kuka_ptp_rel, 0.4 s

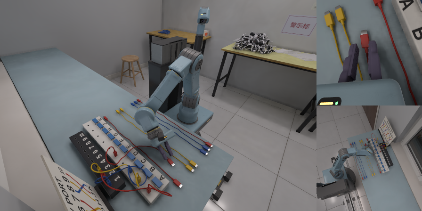R joints 68 26 -21 105 53 75 40, 264 -503 28, 78 -14 -61, -19 -98 -1, 19. Torso joints 176. Base. Camera 478 -782 555, -55 58 -60, 72 70 2

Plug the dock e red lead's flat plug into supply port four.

PTP_REL {A1 -0.67, A2 1.61, A3 0.53, A4 -0.04, A5 1.86, A6 -1.22, A7 -0.75}
